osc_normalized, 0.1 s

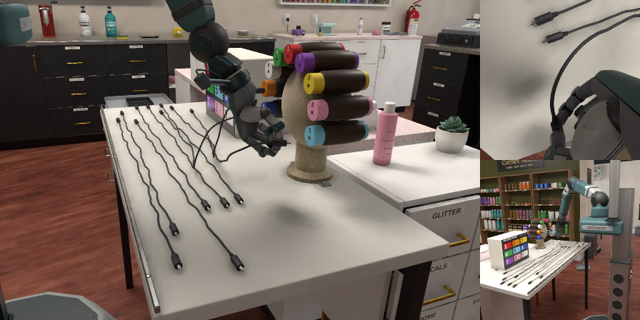R 589 -404 125, 53 -77 -36, 9 47 -88, 2, tips 15 34 106, 20 56 110, 7 45 62. Camera 254 -1036 370, 34 87 -36, 93 -36 2

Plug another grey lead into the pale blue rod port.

[0.060, 0.000, 0.004, -0.019, 0.027, 0.052, 1.00, 0.000, 0.000, 0.000, 0.000, 0.000, 0.000, 0.000, 0.000, 0.000]
